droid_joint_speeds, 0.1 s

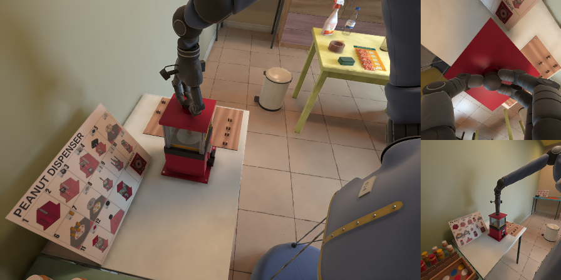R joints 150 12 -140 106 -43 47 -149, 716 -58 292, 0 0 -100, 83 -56 0, 24, tips 0 -24 159, 15 22 160, -15 22 160. Torso joints 497. Base. Camera 402 451 788, 28 -61 -74, -89 -46 5

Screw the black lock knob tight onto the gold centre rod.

[-0.16, 0.15, 0.30, -0.01, -0.40, -0.13, 1.78, 0.94, 0.000, 0.040, -0.025, 0.000, -0.030, -0.018, 0.000, -0.019, -0.017, -0.001, 0.000, 0.000, 0.00]
